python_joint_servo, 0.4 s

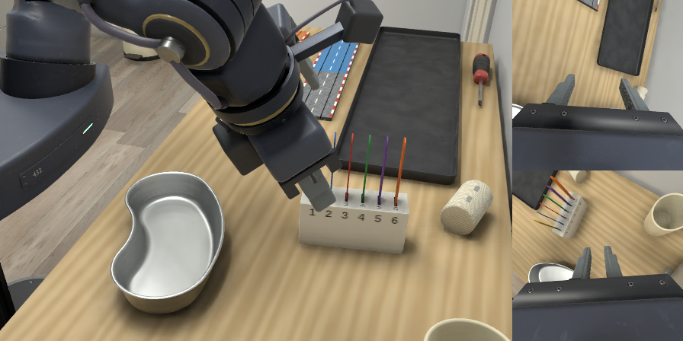R joints 16 36 12 71 2 60 -47, 610 -242 197, 26 44 -86, 63 -76 -19, 20. L joints -38 49 0 86 -55 73 -12, 513 34 154, 34 49 -81, 89 11 44, 72. Torso joints 466. Camera 687 -674 494, -24 80 -54, 96 29 0
right.servo_j([0.275, 0.620, 0.205, 1.234, 0.033, 1.045, -0.825])
right.gripper.move(0.020)
left.servo_j([-0.666, 0.861, -0.008, 1.502, -0.960, 1.272, -0.203])
left.gripper.move(0.072)
torso.move(0.466)

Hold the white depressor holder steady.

right.servo_j([0.338, 0.686, 0.299, 1.189, 0.102, 1.043, -1.008])
right.gripper.move(0.013)
left.servo_j([-0.727, 0.892, -0.007, 1.570, -1.112, 1.224, -0.326])
left.gripper.move(0.069)
